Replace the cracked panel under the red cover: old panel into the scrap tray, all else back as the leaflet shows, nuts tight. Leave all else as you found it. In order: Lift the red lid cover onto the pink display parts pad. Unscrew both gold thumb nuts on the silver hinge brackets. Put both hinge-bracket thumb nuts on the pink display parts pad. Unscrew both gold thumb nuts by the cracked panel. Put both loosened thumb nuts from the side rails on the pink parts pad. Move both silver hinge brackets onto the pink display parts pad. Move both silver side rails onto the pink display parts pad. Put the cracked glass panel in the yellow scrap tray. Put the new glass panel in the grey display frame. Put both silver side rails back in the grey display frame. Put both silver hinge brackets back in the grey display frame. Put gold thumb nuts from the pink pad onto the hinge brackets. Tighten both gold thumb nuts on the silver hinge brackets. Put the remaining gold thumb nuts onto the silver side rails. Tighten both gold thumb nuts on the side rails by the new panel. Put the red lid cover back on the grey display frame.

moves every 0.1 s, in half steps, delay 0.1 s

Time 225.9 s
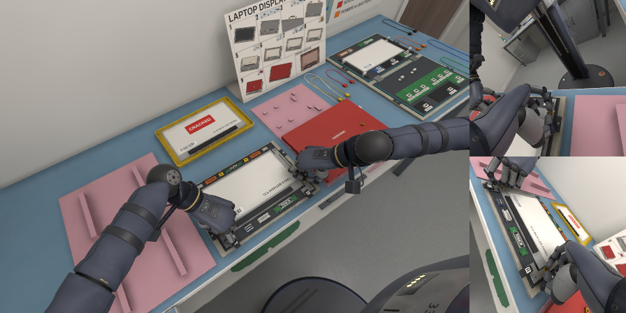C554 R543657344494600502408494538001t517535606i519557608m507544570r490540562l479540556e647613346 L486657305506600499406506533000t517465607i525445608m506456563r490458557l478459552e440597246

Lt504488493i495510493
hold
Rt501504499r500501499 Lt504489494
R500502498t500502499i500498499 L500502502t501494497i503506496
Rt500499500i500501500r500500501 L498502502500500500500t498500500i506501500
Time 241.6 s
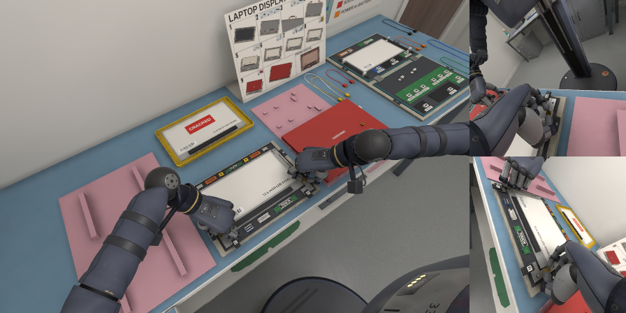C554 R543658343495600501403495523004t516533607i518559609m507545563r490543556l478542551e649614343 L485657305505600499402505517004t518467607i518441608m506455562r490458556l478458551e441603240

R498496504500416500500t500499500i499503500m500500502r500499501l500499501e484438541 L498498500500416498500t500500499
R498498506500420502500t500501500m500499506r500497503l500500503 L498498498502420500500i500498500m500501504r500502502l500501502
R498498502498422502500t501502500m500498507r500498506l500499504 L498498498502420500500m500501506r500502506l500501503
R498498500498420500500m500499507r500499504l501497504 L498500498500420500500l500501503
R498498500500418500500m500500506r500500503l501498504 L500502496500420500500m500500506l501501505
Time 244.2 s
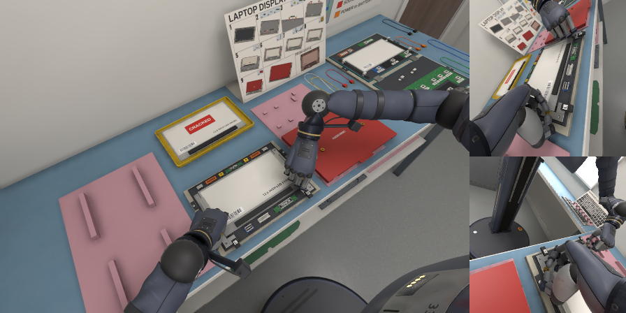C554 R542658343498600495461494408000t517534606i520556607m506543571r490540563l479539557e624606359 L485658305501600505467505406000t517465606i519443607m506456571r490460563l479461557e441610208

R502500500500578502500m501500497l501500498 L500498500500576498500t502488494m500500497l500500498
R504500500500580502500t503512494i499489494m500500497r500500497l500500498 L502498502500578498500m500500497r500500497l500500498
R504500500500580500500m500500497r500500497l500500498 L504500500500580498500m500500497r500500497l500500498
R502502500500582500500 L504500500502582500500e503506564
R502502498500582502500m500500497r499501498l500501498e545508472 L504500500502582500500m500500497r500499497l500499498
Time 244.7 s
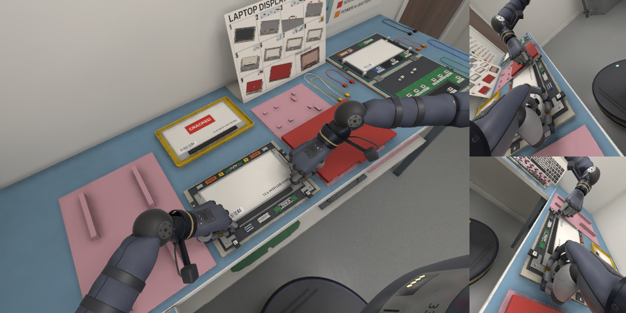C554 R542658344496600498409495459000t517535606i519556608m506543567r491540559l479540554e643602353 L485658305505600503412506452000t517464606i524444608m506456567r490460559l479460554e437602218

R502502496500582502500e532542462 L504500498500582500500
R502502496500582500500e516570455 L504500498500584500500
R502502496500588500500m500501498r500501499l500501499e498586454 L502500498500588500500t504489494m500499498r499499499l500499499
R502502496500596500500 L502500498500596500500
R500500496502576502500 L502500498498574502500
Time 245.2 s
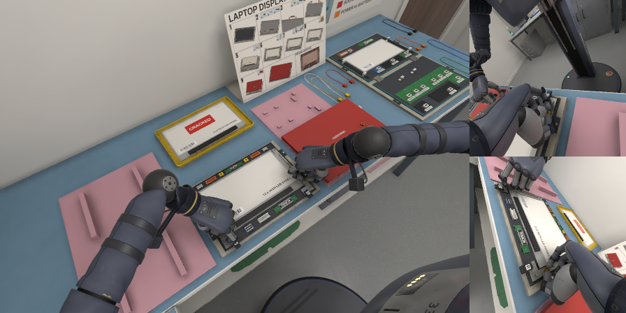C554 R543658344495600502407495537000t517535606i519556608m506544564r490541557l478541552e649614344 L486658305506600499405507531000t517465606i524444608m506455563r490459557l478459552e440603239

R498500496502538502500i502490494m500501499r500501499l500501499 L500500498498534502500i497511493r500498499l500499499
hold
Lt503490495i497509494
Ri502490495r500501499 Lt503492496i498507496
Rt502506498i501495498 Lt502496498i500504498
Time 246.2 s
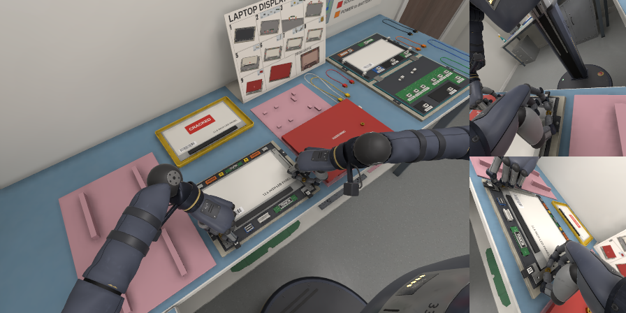C554 R543658343495600502408495539004t516533606i519558608m506545562r490542556l478542551e648617342 L486658305505600498406506533002t518466607i522442608m506455563r490457556l478458551e441603242

R498496504500416502500i499502500m500500501l500500501e490420547 L498498500500414498500t500500499i499497500m500501503r500501502
R498496506500420500500t500501500m500499505r500498503l501498503 L498498500502418498500m500500506r500502505l501502505
R498498502498420500500t501502500m500498507r500499506l501497504 L498498500502420500500i498500500m500500506r500501504l501501503
R498498498498420502500m500498507r500499505l500499503 L498498498502420500500i497500500m500500506r500503504l501502505
R498498500498420502500m500500506l500499502 L500500498500420500500m500501505r500502504l500501504
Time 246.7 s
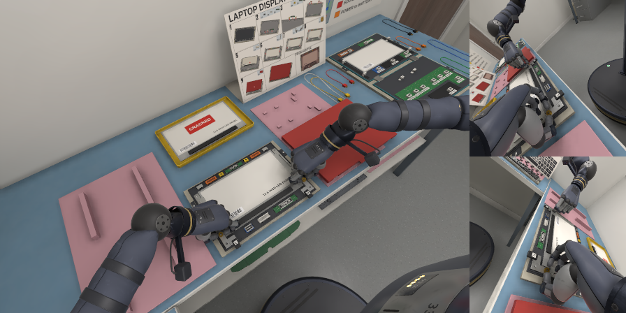C554 R543657343495600498408495461005t517532606i518561608m506544567r490540559l479540553e645603352 L485657305505600502411505454006t518468606i521438608m506455568r490459560l478460554e437602221

R498498500500418500500m500500502r500500502l500500502 L502500498500420500500m500501504l500501504e504502450
R498500500500418500500m500500502r500500502 L502500498502420500500e516532455
R498502498500418500500m500500502r500500502l500500502 L500502498502420500500r500500502e528562463
R498502496500416500500r500500502 L500502498500416500500m500500501r500499501l501500501e539582476
R500504498500410498500m500500502r500500502l500500502e411496518 L500502498500408500500r500499501
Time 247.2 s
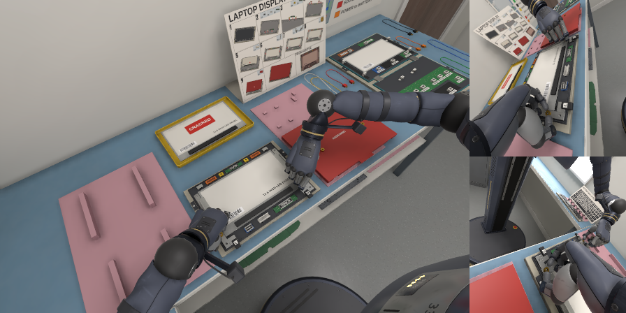C554 R542657343497600494460494408004t517533606i518561608m507543572r490540564l478540557e627607357 L485658304502600505466505406005t518468606i518438608m506457573r490461564l478461559e440607208

R500504500502412498500m500500501 L498502498502410502500r500499501
R500502500502446498500 L496500500502444502500
R500500500502482498500l501500501
Rl501499501
L502500500
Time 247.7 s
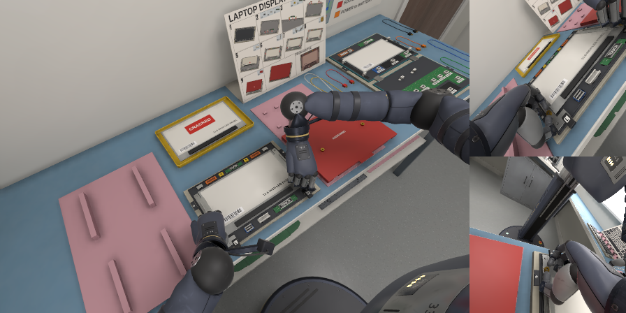C554 R542658342501600494517494402004t518533606i518561608m507543574r490540566l479540559e611607360 L484658304499600507524507403005t518468606i518438608m506457574r490460566l479461560e447622209

Rt500504500i501494499 Lt499495501i500505500
R500502500500502500500
R500502498500504500500 L500502500500504500500t500496500i501506500
R500502498500504500500t499500499i500498499 L500502502500506500500t500502499i500506499
R500502500500514500500t500505497i501495497m500500498r500500498l500501498 L500502502498514500500t501499498i501503498
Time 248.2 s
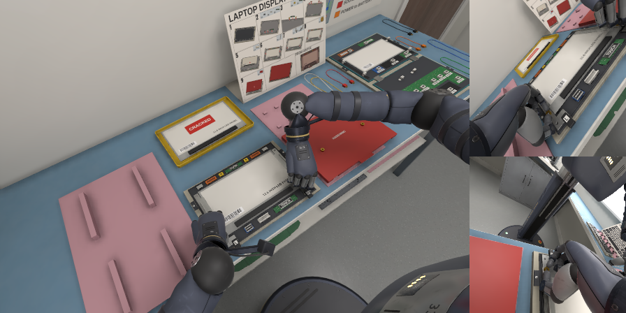C554 R542658342501600494515494401000t518535607i519557608m507543574r490540566l479539559e611607360 L484658304499600506522507403000t517465607i519443609m506457574r490460566l479461560e447621209

R500502500500548500500t501510494i502491494m500500497r500500497l500500497e546496498 L500502502498548500500t501494496i501506495m500500497r500500498l500500498
R500500502500580500500t501508496i502492496m500500497l501500497 L502502500498580500500t501489494i502509493r500500497
R502500502500586500500i501493496m500500497r500500497l501500497 L502500500500586500500m500500497l501500497e462424498
R502500500500580500500t502509496i501492496m500500497r500500497 L502500500502580498500t501489494i502511494m500500497r500500497e461416516
R502500500500578502500t502510495i501491495m500500497l500500498 L500500500502578498500m500500497r500500497l501499497e469430529
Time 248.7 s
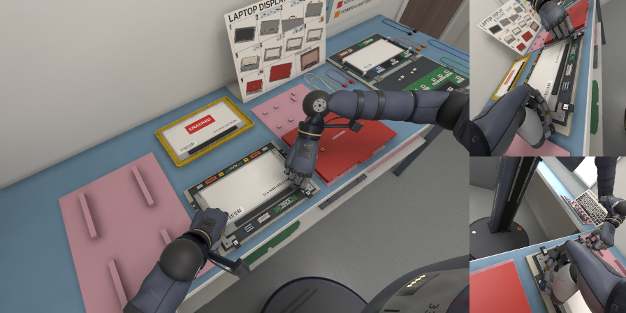C554 R542658343498600495460495409000t517535606i519556607m507543570r491540562l479539556e624606358 L485658305501600505466505406000t517465606i519443607m506457571r490460563l479461557e441610208

R502500500500578502500m500500497r500500497l500500498 L500500500500578498500m500500497
R502500500500580500500m500500497l500500498 L500500500500578500500m500500497r500500497l500500498
R502502500500582500500t502512494i502490495m500500497r500501497l500501498 L502500500500580500500m500500497l500500498
R502502498500582502500 L502500500500582498500m500500497r500499497l500500498
R502502496500580502500m500501498r499501498l500501499e541510472 L502498500500584498500
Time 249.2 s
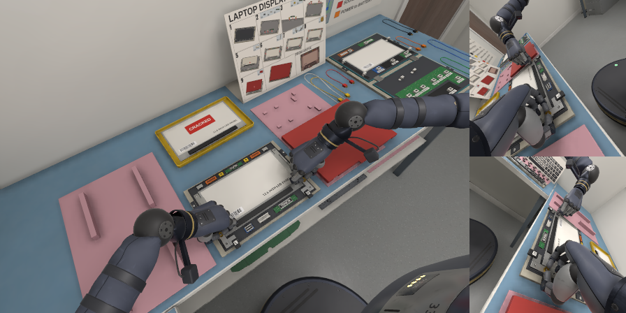C554 R542658344495600498411495454000t517535606i519556607m507543566r491540559l479540553e643603353 L485658305504600503415505447000t518465606i519443608m506456567r490460559l479460554e437602219

R502502496498580500500e528544463 L502498500500582500500m500499498l500499498
R500502496500582500500e514574455 L502500500500582500500
R500502496500590500500t504512494m500501499r500502499l500501499e496588454 L502500498500588500500t501489494m500499498r499499499
R500502496500598500500 L502500498500596500500
R500500496502574502500 L502498498500572500500l500499499
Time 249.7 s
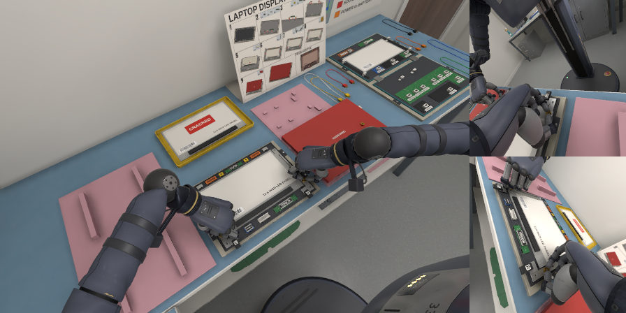C554 R543658344495600502408495538000t516535606i519556608m507545563r490542556l478541551e649615343 L486658304506600498406506532001t518465606i519444608m507455563r490459557l479459552e441604240

R498500496502534502500 L500498500500530500500r500499499
L500500500500506502500
hold
Ri501491495 Lt500490495i502510494r500499500
Rt502505498i501496498 L498500500500500500500t500495498i501505498
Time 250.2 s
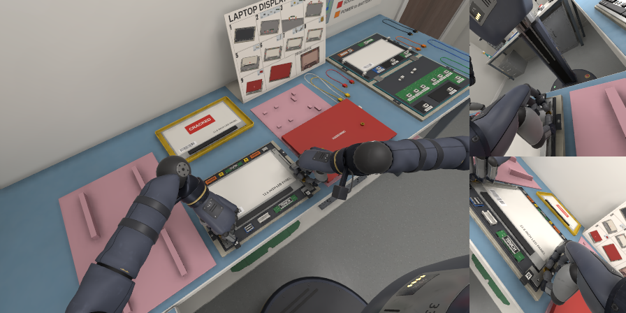C554 R544658344495600504420493560001t517535606i519556608m507545563r490543556l478541551e645623339 L486658304505600496416506553001t518465606i519444608m507455563r490458556l478458551e444604248

R498502496t500499500i501500500 Lt500501500i500499500r500501500
R498502496500470498500t500498500i500502500 L498500500500472500500t500502500i500498500r500501500e489494474
R496502496500428498500t500496501i500503500 L496498500500428500500t500504501i499497500
R498500498500408498500i499503500 L496498500500408500500t500503500i500497500
R498496500500410500500t500497500e508416546 L498498498502410500500t500501500i500498500
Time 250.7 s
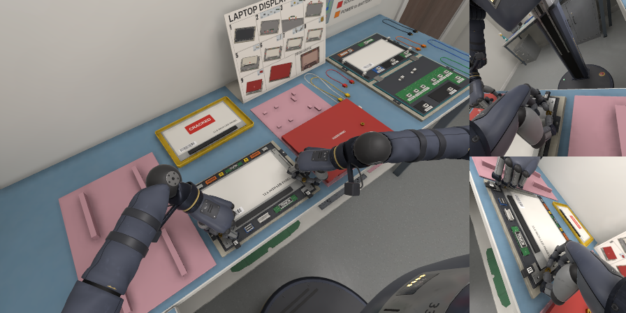C554 R543658343495600502404495529004t517533606i519559608m507545563r490543556l478541551e648617342 L485658305506600498403506522004t518468607i518441608m507455563r490458556l478458551e441603242

R498496504498414502500e490424547 L498498500502414500500
R498498508498420502500t500501500i500502500m500499503r500499502l500499501 L498498500502418500500t500499500i500498500m500501505r500500503l500501504
R498498502498422502500m500500506r500499504l500499503 L498500498500420498500m500502507r500501503l500501503e491484428
R498498498498420502500t501502500m500500506r500497505l501497504 L498500498500420498500m500501509r500501507l501502506
R498498500500420502500m500500506r500499506l501499505 L498500498502420500500m500500506l500500503
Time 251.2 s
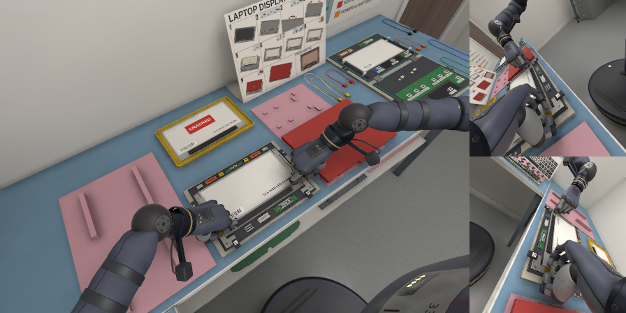C554 R543657343495600497412494453006t517532607i518562608m507544567r490541559l478540553e645604352 L485657305505600502416505446005t518468606i518438608m507457568r490459559l478459554e437602220

R498498500500418500500m500499505 L500502496502420500500m500499504l500500503e508510448
R498500498500418500500m500499504r500501503l500500503 L502502498500420500500r500500502l500500502e518542455
R498502498500418500500r500500502 L502502498500420500500m500500502r500500502e530568465
R498502498500416498500r500500502l500500502 L500502498500416502500r500500502e539582478
R500502498502408498500m499500501e407492520 L498502498500408502500l500500501
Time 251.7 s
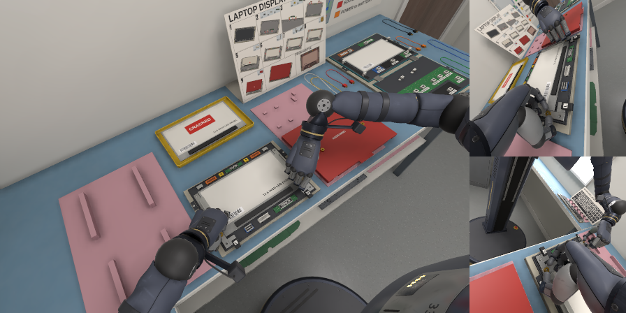C554 R542657343497600494469493405005t518533606i518562608m507543573r490541565l479539558e627608357 L484658304502600505475505403005t518468606i518438608m507456574r490459565l478460558e440608207

R500504498502414500500 L498502498502412500500
R500502500500450498500m500500501 L498500500502448500500t499500500
L500500500500482502500l501501501
hold
hold
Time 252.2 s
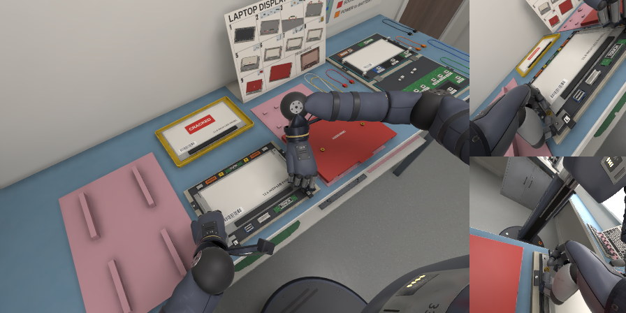C554 R542658342501600493517493402005t518533606i518562608m506543574r490541566l479539559e611607360 L484658304499600507525507403005t517468606i518438608m507457574r490459566l479461559e448622209

R498500500502502500500t499504501i500494500 L500502500498504500500t500495500i500505500
R500502500502504500500t499504500
R500502500500506500500t499504500 L498500500500504500500i500506500
R500502498500512500500t499498500i500499499 L498500502500512500500t500503500i500506500
R498502500500544500500t500503498i501495497m500500498r500500499l500500499 L500502502498546500500t501499498i501504497m500500499l500500499
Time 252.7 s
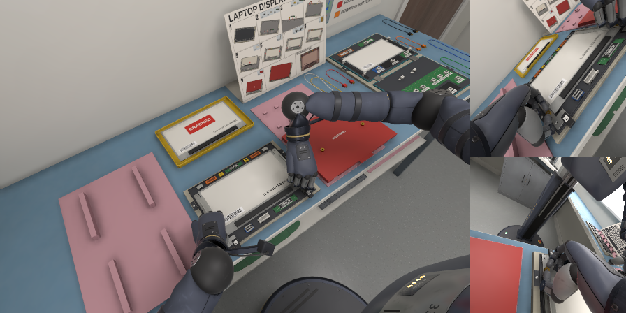C554 R542658342501600494513494401000t518535607i518557609m507543574r490541566l479539559e611607360 L484658304499600506521506402000t517465607i518442609m507457574r490459566l479461560e447622209

R498502502500576500500t501508495i502492494m500500497r500500497l500500497e574496493 L502504502498580500500t501493495i502507494m500500497r500500497l500500498
R502500502500586500500t502510495i502491495m500500497l501500497 L502502500500586500500t501488493i502509493l501500497e462426496
R502500502500582500500t502511495i502491495m500500497r500500497 L502500500502580498500t501489495i502509495m500500497r500500497e461418514
R502500500500578502500t502511494m500500497r500500497l501501498 L502500500500578498500t502489495i502511495m500500497r500500497l501499497e469432527
R502500500500578502500t502512494i501489495m500500497l501501498 L500500500500578500500m500500497r500500497
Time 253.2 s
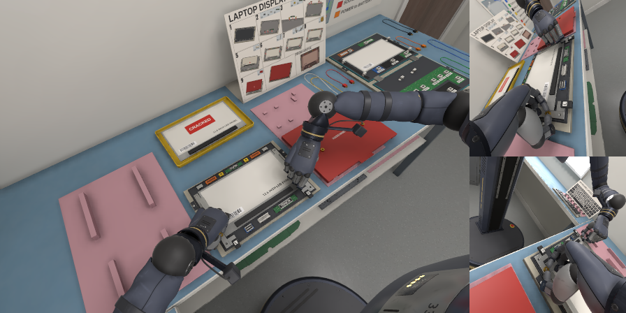C554 R542658343498600495454495411000t517535606i519556607m507543571r490541563l479539556e628606358 L485658305502600505461505408000t517465605i519443607m507457571r490460563l479461557e439606209

R504500500500578500500m500500497r500500497l500500498 L502500500500578498500i501511494m500500497l500500498
R502500500500580500500m500500497r500500497l500500498 L502500500500580498500t501489494m500500497r500500497l500500498
R502502498500582500500 L502500500502582498500
R504502496500582502500i502490494m500500497r500501497l500501498e545510472 L504500498502582500500m500500497r500499497l500499498e505506570
R502502496500580502500e532544462 L504500498500582500500
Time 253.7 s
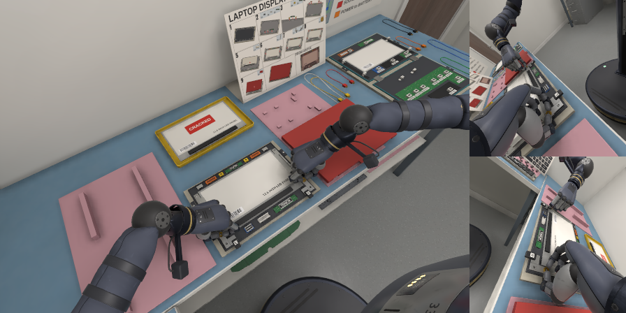C554 R542658344495600499404495474000t517535607i519556608m507544566r490541558l479540553e645602352 L485658305506600502406506467000t517465606i523444608m507456567r490460559l479460553e438603222

R502502494500582500500e516572453 L502500498500584500500
R502502494500588500500t503512493m500501498r499501499l500501499e498584452 L502500498500588500500t503489494m500499498r499499499l500499499
R502502496500598500500 L502500498500594502500
R500500496500576502500 L502500498500574502500
R498500496502536502500 L500500498500534500500t503489494m500499499r500499499l500499499
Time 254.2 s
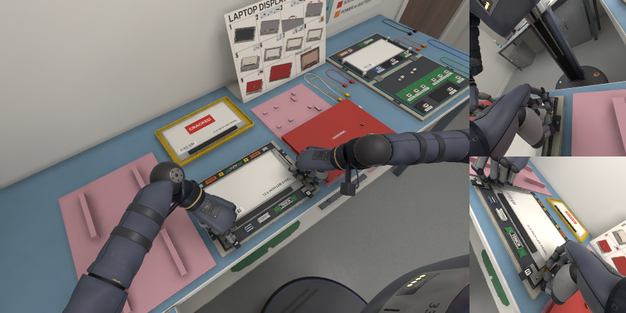C554 R543658344495600502411495546000t516535606i519556608m507544563r490542556l478542551e647619341 L486658305506600498408506540000t517465606i523444608m507456564r490458557l478459552e442604244

L498500498500508500500
hold
Ri502491495r500501499
R498500496500502498500t502506497i501495497r500501500 Lt501495497i498506496
Rt500499500i499500500r500499500 L498500498500502500500t500501500i500500501
R498500496500474498500t500498500i500502500r500499500 L498500500500476500500t500502500i501498500
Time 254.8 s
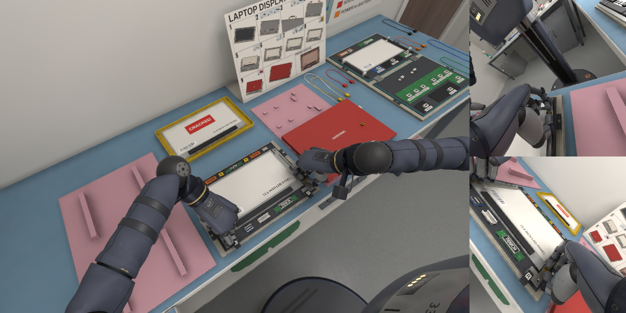C554 R544658344495600504420494560001t516535606i519556608m507545563r490543556l478542551e645624339 L486658305505600497416506553000t518465606i523444608m507455563r490457556l478458551e444604248

R498502496500430498500t500496501i500503500 L496500500500432500500t500503501i501497500e479500439
R498500498500408500500i500503500 L496498498500408500500t500504501i501497499
R498498500500410502500t500497500e510416544 L496498498502408500500t500502500i500496500m500501501r500501501l500501501
R498496502498416502500t500498500e490426547 L498498500502414500500t500500499i498496500m500501504r500501504l500500502
R498498506498420500500m500500501r500500501 L498498502502418500500i496498500m500502507l501502505
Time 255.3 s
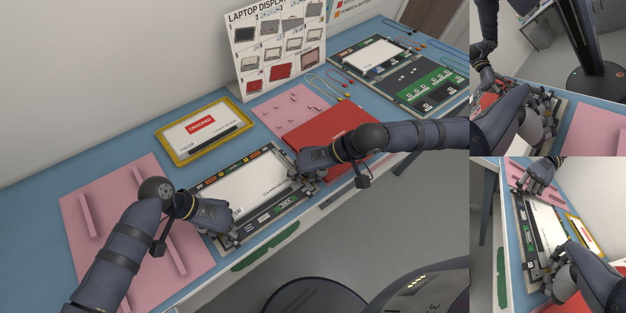C554 R543658343495600501400495505006t516531607i518560608m507545563r490542556l478542551e649609346 L485658304506600500400506499006t518469607i524441608m507455563r490458556l478458551e439604233

R498498502500420500500t501502500i500501499m500499505r500499504l500499501 L498498500500420498500t500499500i496499500m500502507r500503504l500501503
R498498498500420502500m500500506r500499503l501498505 L498498498500420498500m500500506r500501505l501502505
R498498498498420502500m500500506r500499506l500498504 L500500498502420500500i498500500m500500505l500500503
R498500498498418500500m500500506 L502502498502420502500r500499503l500500502e504500450
R498500498500418500500m499499505r500499504l501498503 L502500498502420500500r500500502l500500502e516532455
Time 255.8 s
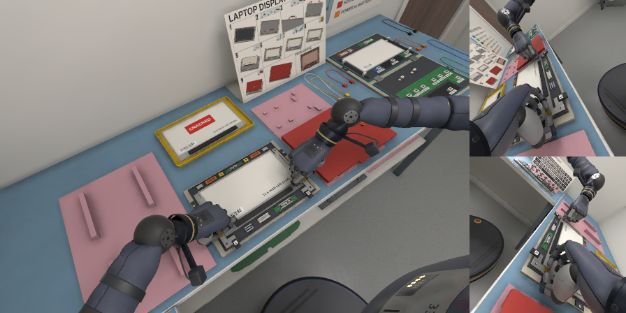C554 R543657343495600497419494442005t517532606i518561607m507544568r490541559l479540554e639606353 L484657305504600503424505435005t518468606i520438608m507457571r490460562l478460556e437601214

R498502498500418500500r500500502l501499503 L502500498502420500500r500500502l501501502e530564463
R498502498500416498500m500500502r500500502 L500502498500416500500e541582476
R500502498502410498500r500500502e409492520 L498502498500408500500
R500504498502412500500r500500502l500500501 L496502498500410500500
R500502500500446498500l500500501 L498500500502444502500
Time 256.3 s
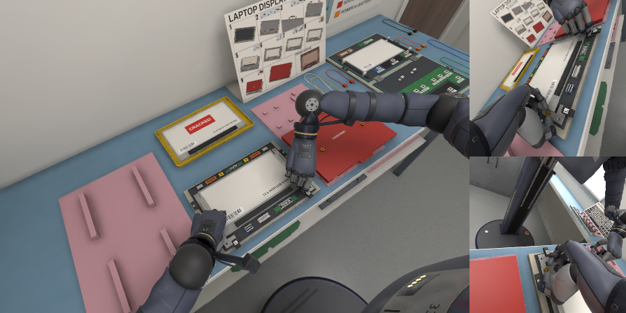C554 R542658342499600494493494400004t517533606i518561607m506543574r490540565l479538558e617608359 L484658304501600505499505400005t518468606i518438608m507457574r490460566l479461559e445617207

R500500500500482498500
Rl500501501
hold
Rt499505500i500496500 Lt499495500i500505500
R500502500502502500500
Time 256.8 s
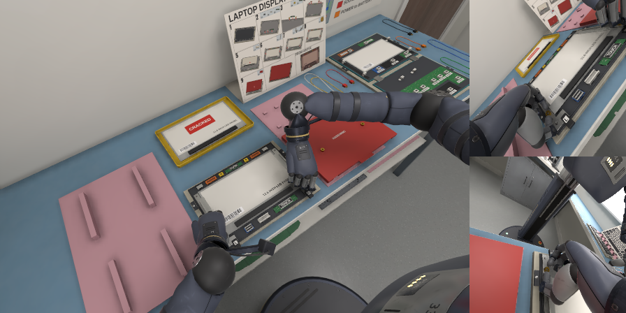C554 R542658342501600493517493402005t518533606i518561607m507543574r490540566l479539559e611608360 L484658304498600507524507403005t518468606i518438608m507457574r490460566l479461559e448622209

R500502500502504500500i500496500 L500500500498504500500t500496500i500505500
R500502498500506500500t499498500i499500500 L500500502500506500500t500503500i500503500
R500502498500514500500t500503498i501496498m500500499r500500499l500500499 L498502502500514500500t501498498i501504497m500500499r500500499l500500499
R498502500500548500500t501508495i502492495m500500497r500500497l501500497e544496498 L500502502498548500500t501493495i502508495m500500497r500500497l500500497
R500502500500580498500t501508496 L502502500498580500500t501489494i502510494
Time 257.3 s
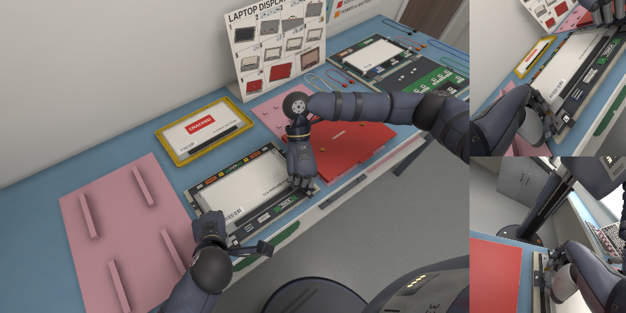C554 R542658342500600494511494401001t518534606i518558608m507543574r490540566l478539559e613608360 L484658304499600506518506402001t517466606i518443608m507457574r490460566l479461559e447621208

R502500502500586500500t501505497i501496498m500500497r500500497 L502500500500586498500m500500497r500500497e460424498
R502500502500580502500t501507497i500495498m500500497r500500497l501500498 L502500500502580498500t501489494i502511494m500500497r500500497l501499498e461418516
R502500500500578500500t502509496i501493497m500500497l500500498 L500500500502578498500m500500497l501499498e469432527
R502500500498580500500t502510495i501492496m500500497r500500497l500500498 L500500500500578498500m500500497r500500497l501499498
R502502500500580502500m500500497r500500497l500500498 L502500500500578500500m500500497r500500497l500500498
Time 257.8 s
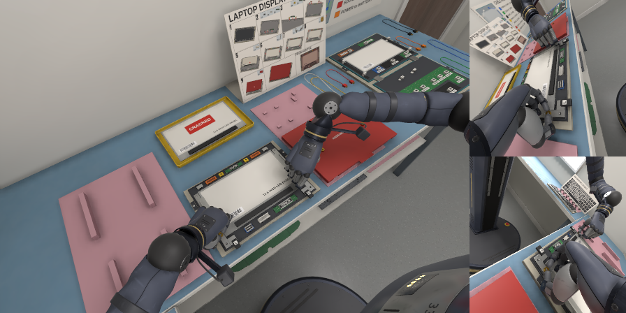C554 R542658343497600496441495420000t517535606i519556607m507544569r490540562l479539556e633606356 L484658305503600505446506416000t518465606i520444608m507457569r490460561l479460555e438603210

R502502500500580500500m500500497l500501498 L504500500500580500500
R502502498500582500500t502512494i502490495m500500497r500501497l500501498 L504500500500582498500m500500497r500499497l500500498
R502502498500582500500m500500497l500501498e543510472 L504500500500584498500
R502502496500582502500e530546461 L502500498502584500500
R502502494500582502500e516574451 L502500498502582500500t500489494m500499498r499499499l500499499
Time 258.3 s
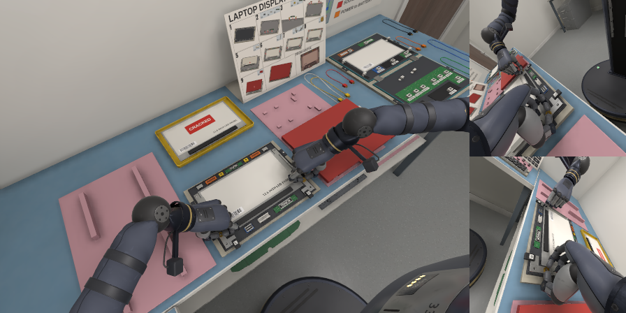C554 R543658344495600499402495483000t517535606i519556607m507544564r490540558l479540552e647604350 L485658305506600501403506476000t519465606i521444608m507457565r490459557l479460552e438604226

R502502496500588500500m500501499r499501499l500501499e494588450 L502500498500588502500
R500502496500598500500 L502502498500596502500
R500502496502574500500 L502500500500572500500m500499500r500498499l500499499e521492569
R498500498502532500500t504513494r500502499
R498502498500508500500 L500500500500506502500
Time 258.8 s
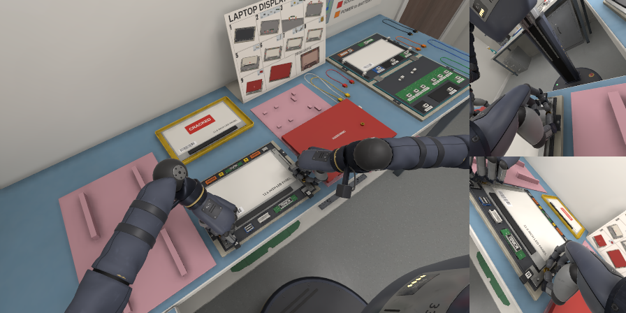C554 R543658344495600503418494556000t515535606i519556607m507545563r490541556l478542551e646623339 L486658304506600497414507551000t520465606i521444608m507456563r490458556l478459551e443604247

hold
Rt504511494i501491495 L500502500500500500500t499489495
Rt502505498i500496498 Lt499495498i499504498
R498502496t500499500i501500500 L498502502500502500500t500501500i500499500
R498502496500472498500t500498500i501502500 L498502502500472500500t500502500i500498500
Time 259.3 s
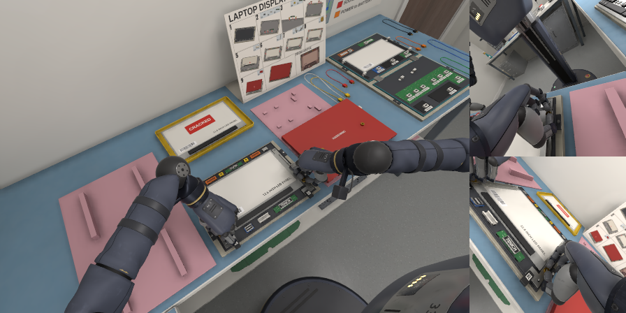C554 R543658344495600503420494559000t516535606i519556608m507545563r490543556l478542551e645624338 L486658304505600497416506553001t520465606i521444608m507455563r490457556l478458551e444604248

R498502498500428498500t500496500i500503500 L498500502500428500500t500504501i500497500
R498500500500408500500e528418541 L496498500500408500500i500497500e474500411
R498496500500410502500e508414548 L496496498500410500500t500502500
R498496504500414502500e490426547 L498498500500414500500t499499499i500498500m500501502r500501501l500501501
R500498506500420500500t501501500i500502500m500499505r500500503l500499504 L498498500502418500500i499498500m500501505r500501502
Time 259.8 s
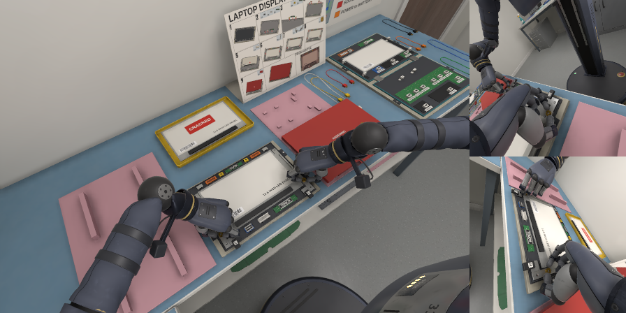C554 R543658343495600501401495512005t516531606i519559608m507545563r490543556l478542551e649609346 L485658305506600499400506505006t520469607i520441608m507455563r490457556l478458551e439604232

R498498504498422500500m500498507r500499504l500499503 L498500498502420500500t498499500i498499500m500500506r500502506l501502505
R498498498498420502500i499502500m500498508r500498507l501498506 L498500498502420500500m500500506r500501504l501501503
R498498498498420502500t501501500m500500506r500499504l500499503 L498500498500420500500m499500506r500502507l501501506
R498500500500418500500m500501504r500500504l500500503 L500500498500420500500t499500500r500501505l500501504e506506450
R498500500500416500500m500500502r500500502l500500502 L502502498502420500500m500500503l500501504e520540453
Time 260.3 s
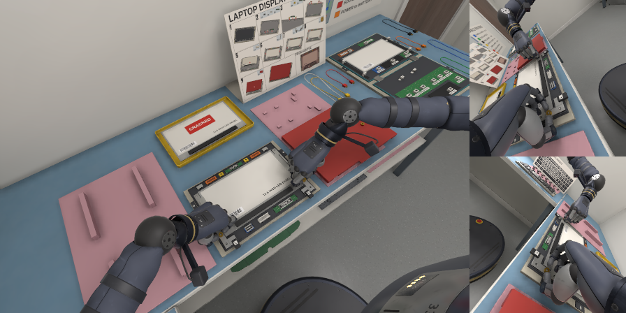C554 R543657343495600496424494435005t517532606i518562608m507542571r490541562l478540556e639606353 L484657305504600503430505429005t518468606i518439608m507456571r490459561l479460555e437601214

R498500498500416500500m499500502r500500502 L502502498502418500500r500500502e534570462
R498502496500414500500r500500502 L500502498500412500500m500500501e541584478
R500504498502406498500r500500502l501500501e405494520 L498502498500404500500
R500504500502416498500r500499501 L498500498502414502500
R500502502502454498500r500499501 L498500500502452502500
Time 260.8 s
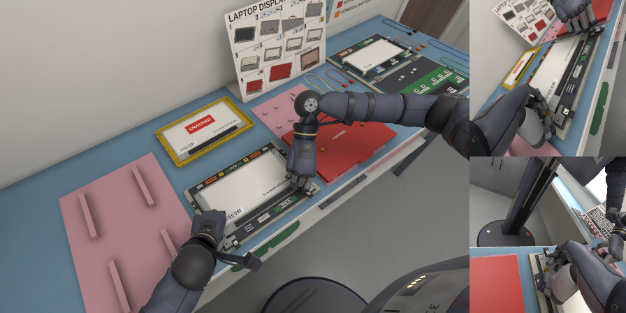C554 R542658342499600493497493400004t517533606i518562608m506543574r490541565l478540559e617608359 L484658304501600506503505400005t518467606i518439608m506456574r490460566l478461559e445618207

R500502500
hold
hold
R500502500500502500500t499504500i500495500 Lt500495500i500505500
R500502498500504500500 L500502500498504500500
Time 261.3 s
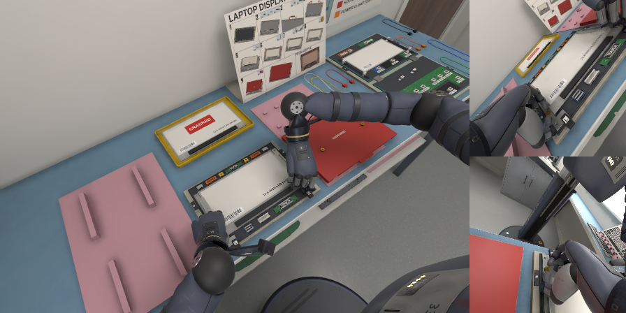C554 R542658342501600494517494402004t518533606i518562608m506543574r490540566l479540559e611608360 L484658304499600507524507403005t518467606i518439608m506456574r490460566l478461559e448623209

R500502498500504500500 Li500505500
R500502498500510500500t500498500i501495500 L498500502500510500500t500502500i500501499
R498502500500544500500i500497500 L500502502500544500500t501498498i501504497m500500499r500500499
R498502502500578500500t500502498i501496498m500501499r500500499e574496493 L500504502498580500500t501493496i502508495m500500497r500500497l501500498
R500502504500588500500t500509496i501494496m500500497r500500497l500500498 L500502502500588500500e460422498
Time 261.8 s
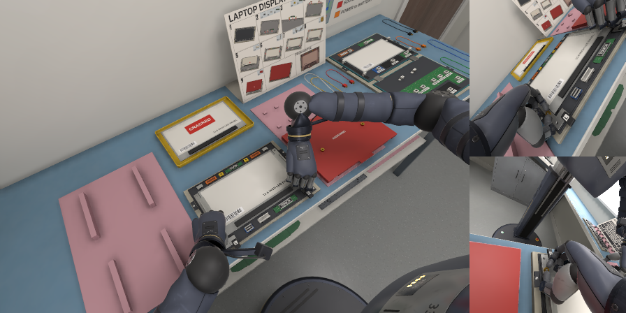C554 R542658342500600494501494400001t518533606i519556608m506543574r490540566l479540559e615608359 L484658304499600506508506400001t518466606i518443608m506456574r490460566l478461559e446619207

R502500504500582500500t501512494i502491494 L502500502502582498500t500492497i501509496m500500497r500500497l501499497e461418518
R502500502500578500500m500500497r500500497l501500497 L500500502500578498500t499491496m500500497r500500497e467432530
R502500502500580500500t503513494i502490494m500500497r500500497 L498500502500576498500i502510495m500500497l500500498
R502500500500580502500m500500497l501501498 L500500502500578498500t499489494i502511494m500500497r500500497l500500498
R502502500500580502500m500500497r500500497l500500498 L502500502502582498500
